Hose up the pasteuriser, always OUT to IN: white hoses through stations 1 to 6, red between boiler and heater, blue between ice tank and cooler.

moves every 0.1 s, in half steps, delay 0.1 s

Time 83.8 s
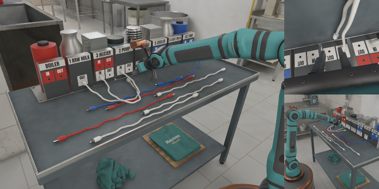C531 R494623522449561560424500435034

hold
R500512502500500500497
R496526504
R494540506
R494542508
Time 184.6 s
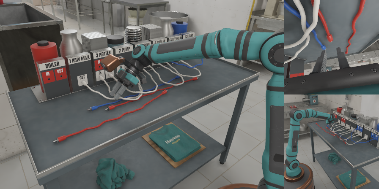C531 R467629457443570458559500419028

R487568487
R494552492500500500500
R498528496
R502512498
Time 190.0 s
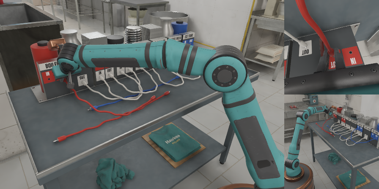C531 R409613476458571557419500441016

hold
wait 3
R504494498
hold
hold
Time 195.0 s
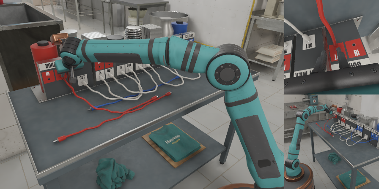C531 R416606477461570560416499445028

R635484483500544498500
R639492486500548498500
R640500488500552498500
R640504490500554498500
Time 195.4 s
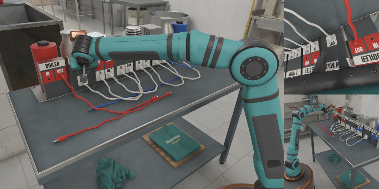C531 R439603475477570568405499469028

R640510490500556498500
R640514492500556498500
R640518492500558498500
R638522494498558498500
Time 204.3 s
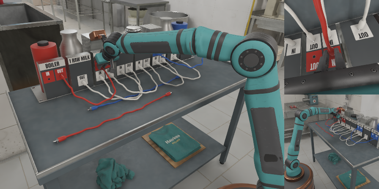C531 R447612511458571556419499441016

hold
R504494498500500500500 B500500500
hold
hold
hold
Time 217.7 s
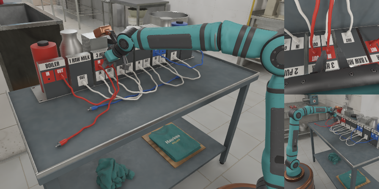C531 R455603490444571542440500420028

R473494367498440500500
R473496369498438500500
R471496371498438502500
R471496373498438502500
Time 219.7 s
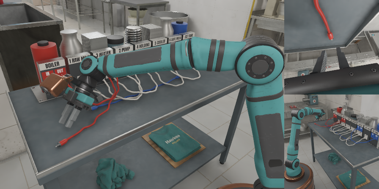C531 R430623402459571443581500441028

hold
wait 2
R500500498
R495516488
R489538477500502502500
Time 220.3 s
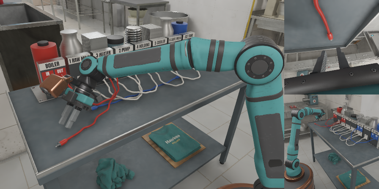C531 R430623401459571443581500441028

R484562471
R486574473
R491568482498502500500
R497552490
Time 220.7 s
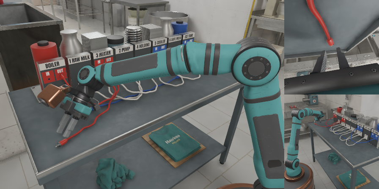C531 R428634397458571443581500441028

R500528496
hold
hold
R502498500502500500472
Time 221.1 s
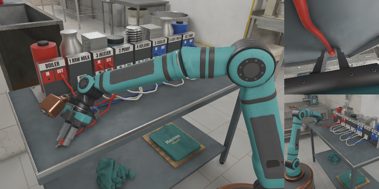C531 R427640396458570443580500440028

hold
hold
hold
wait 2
R502476500
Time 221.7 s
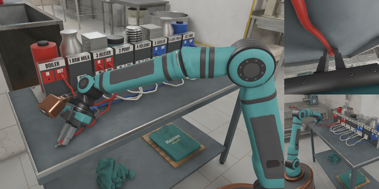C531 R427640396458571443580500440016

R502454504
R499426514500506502500
R496414528500514502500
R488414545500530502500
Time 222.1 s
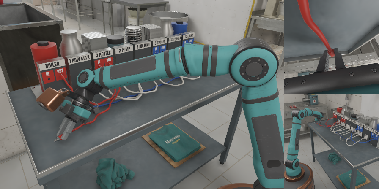C531 R427630399456570445578500438016

R485424557500546500500
R481438563500556500500
R480448565500562500500
R476456567502562502500
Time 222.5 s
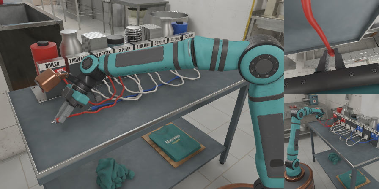C531 R423618409442571460556499417016

R476466569502564500500
R474470570502562500500
R474472570502564500500
R474474570502562502500
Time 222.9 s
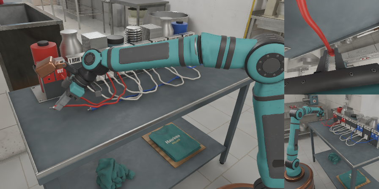C531 R419613422432571484522499402016

R474476572502564502500
R474480572502562500500
R472482572502564500500
R470484572502564500500
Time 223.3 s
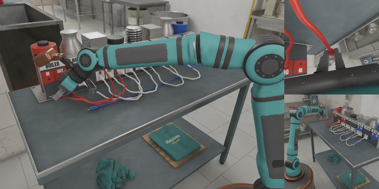C531 R414610435431571510485499401016

R470490572502564500500
R468494574502562500500
R466496574502562500500
R466502576502564500500
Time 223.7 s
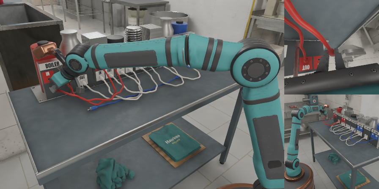C531 R408609448439572535449499414016

R464506574502562500500
R464508572502556500500
R464510568502546500500
R467510560502530498500
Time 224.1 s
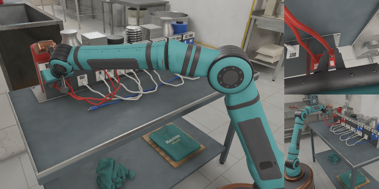C531 R401611460455572553424499436016

R473510548
R484504529502506500500
hold
R500496502
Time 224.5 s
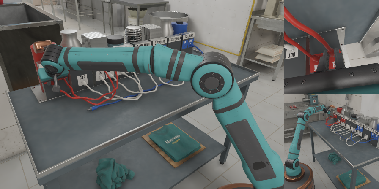C531 R397613467459572556419500441016

hold
R502498500
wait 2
R500496504
R496494508
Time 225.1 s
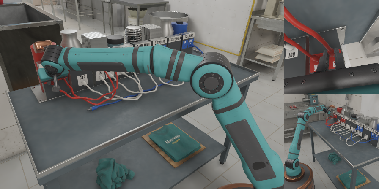C531 R397613467459571557419500441016

R495496512
R493496512
R493496510
R493496510
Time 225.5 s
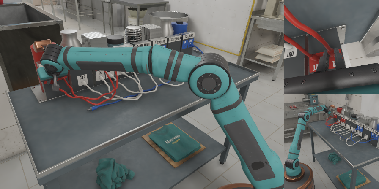C531 R396613469459571556419500441016

R493496510
R493496512
R491496517502500502500
R487498521
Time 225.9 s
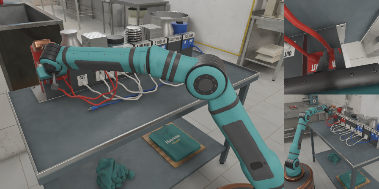C531 R394613471459572556419500441016

R485498523504500504500
R485498523504500504500
R483498523506498506500
R481498525
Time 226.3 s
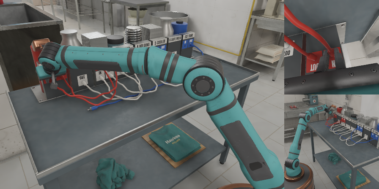C531 R394613472460572556419500441016

hold
R489498517
R498496504502500504500
R506496494500500502500
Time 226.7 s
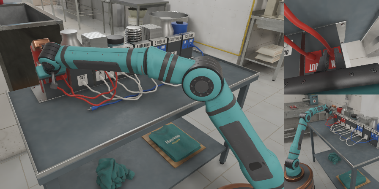C531 R393613473459572556419500441016

R508496492
hold
hold
hold
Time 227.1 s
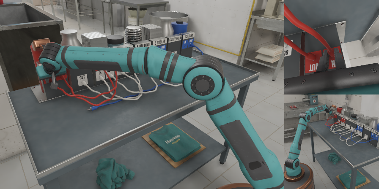C531 R393613473458571556420500441016

R504494498500500500500 B500500500
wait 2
R504494498
R502496498
hold
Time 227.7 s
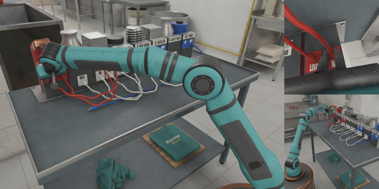C531 R393613473458571556420500440016

hold
hold
R504496498500500500512
hold
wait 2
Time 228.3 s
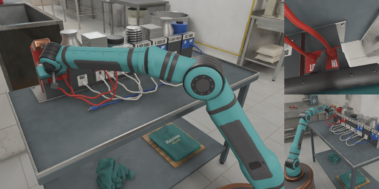C531 R393613473458571556420500440028

R504494498
R516478495
R532462494
R558450499500502500500
R580450506500504500500
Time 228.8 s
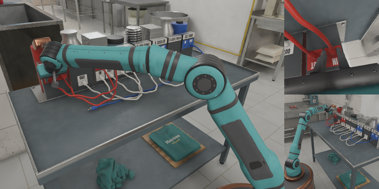C531 R396609472458572556420500440028

R603460518500512500500
R618474528500520500500
R626484537500526500500
R628488539500530500500
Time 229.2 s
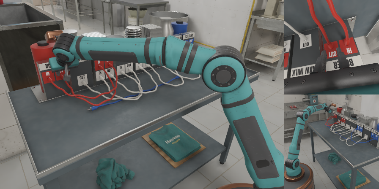C531 R414604476463571559415499447028

R629488543500530500500
R627492545500532498500
R627494545502532498500
R627496545502534498500
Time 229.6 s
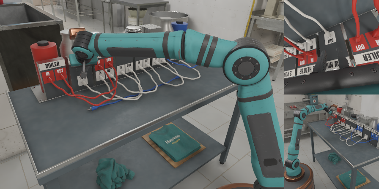C531 R436602484474571565407499463028

R627496547502534500500
R625498549500536500500
R625498551500536500500
R625498551500536498500
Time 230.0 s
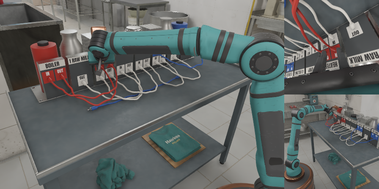C531 R457602492487571569401499483028

R625496551500536498500
R625496551500538498500
R625496551500538498500
R625496551500538498500
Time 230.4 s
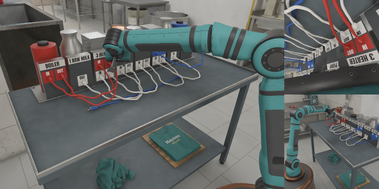C531 R479602501503571570400499505028

R623496553502538498500
R623496553502538500500
R623498553500538500500
R623496553500538498500
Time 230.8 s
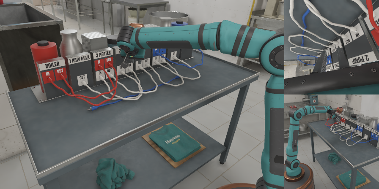C531 R500602511518571568404499527028

R623490555500538498500
R621482555500536498500
R619470556500536500500
R617462554500536500500
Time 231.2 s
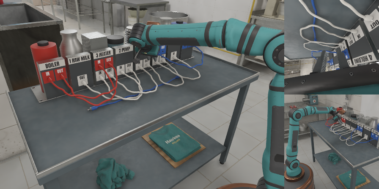C531 R521601520533571562412500547028

R617472554502536498500
R615496554502536498500
R603536550500534498500
R585568543500530498500
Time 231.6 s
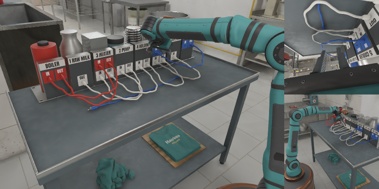C531 R541598530546571554424500565028

R554592529500520498500
R529598514500512498500
R512588503
R506570500500502500500
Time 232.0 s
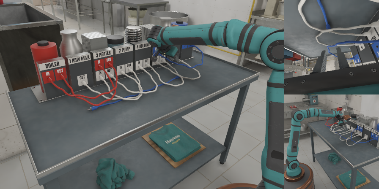C531 R550614535552571548432500574028

R504540498
R502516498
hold
hold
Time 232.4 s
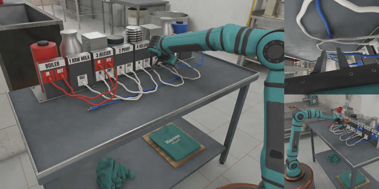C531 R550621535552571548433500574028

hold
R504512500
R504526500
R504536500
R504538500
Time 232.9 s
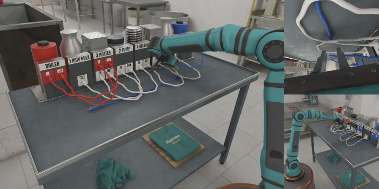C531 R550624535552571548433500574028

R504538500
R504538502
R506538504
R510536507
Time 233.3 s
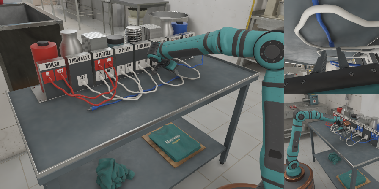C531 R551632535552571548433500574028

R517532511
R519530513
R525522517
R527514521
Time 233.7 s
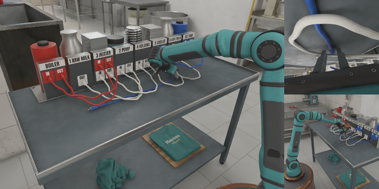C531 R553638537552571548433500574028

R527506523
R525504521
R519500513
hold
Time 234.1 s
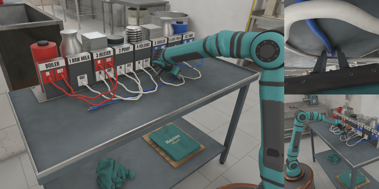C531 R557640541552571547433500574028

hold
R502498500500500500490
R502498500500500500490
R502498500500500500490
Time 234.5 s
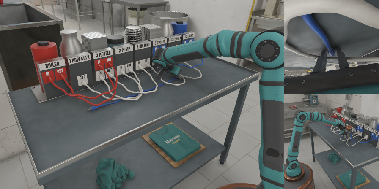C531 R558640542552571548432500574018

R502498500502500500491
R502498498502500500491
R502498498500500502492
R502498498500500502492
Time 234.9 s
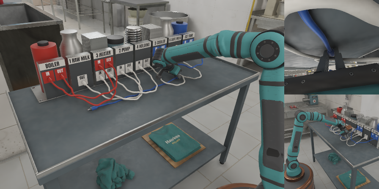C531 R558640542552570548432500574016

R502498500500500500492
hold
hold
R489496487
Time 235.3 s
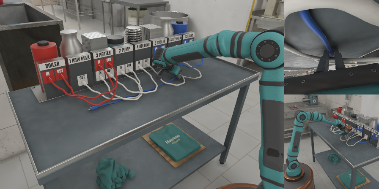C531 R558640542552570548432500574016

R476490473
R468474458
R473458449
R503444438
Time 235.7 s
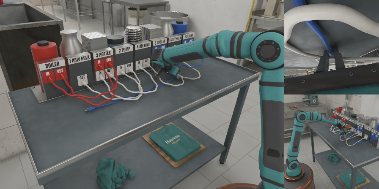C531 R554638537553570548432500574016

R536442428
R574450424
R594462421
R608474424
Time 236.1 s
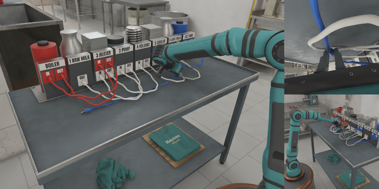C531 R560629525552570548432500574016

R612480426
R616486429498492500500
R618488431498482500500
R621488437498472500500
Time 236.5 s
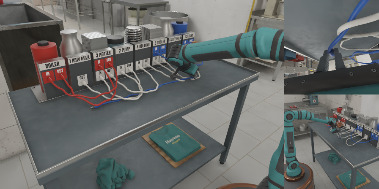C531 R579626513551571549431500572016

R619488445500468500500
R620488457500466500500
R622484469500464500500
R623480483500462500500
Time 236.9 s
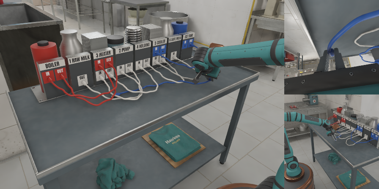C531 R600624504541571557419500558015

R620476497500460500500
R613470514502458500500
R602468530502456500500
R581460554502456500500
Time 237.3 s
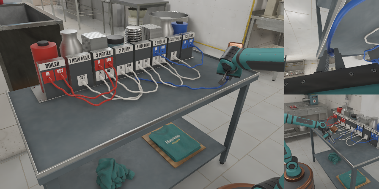C531 R621620504525572565407500536015

R560454575502456500500
R541450596502456498500
R528450609502454500500
R510454616502454500500
